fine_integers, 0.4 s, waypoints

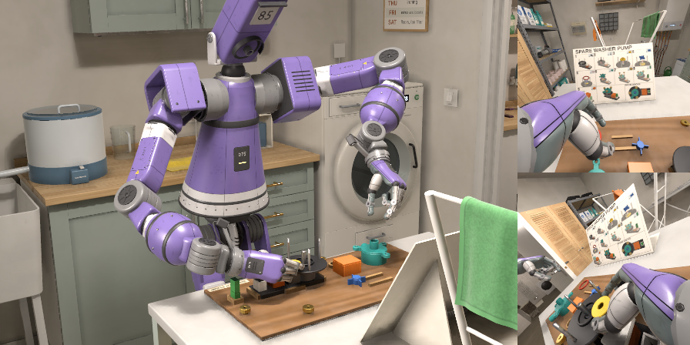R 455 -102 77, -31 88 -36, 94 33 0, 25, tips 15 18 125, 15 74 126, 6 43 74, -10 40 66. L 481 149 167, 12 -46 -88, -97 -25 0, 19, tips 15 -23 124, 15 -70 125, 6 -44 74, -10 -40 66. Base. Camera 1665 -889 665, -84 49 -24, 51 86 -3
45517,-10247,7733,-11702,-16513,-8029,2534,1520,1824,12465,1498,7384,12623,575,4332,7412,-1013,4049,6626,48126,14944,16662,22074,-17071,5525,1934,1462,-2273,12430,1503,-7044,12530,612,-4370,7401,-980,-4027,6570,0,0,0

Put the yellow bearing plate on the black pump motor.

45513,-10248,8724,-11701,-16513,-8029,964,1605,2740,12324,1602,6476,12474,600,4332,6995,-1012,4053,6216,48126,14945,16661,22074,-17072,5524,1918,1491,-2268,12489,1519,-7048,12578,605,-4368,7409,-978,-4026,6579,4,1,0
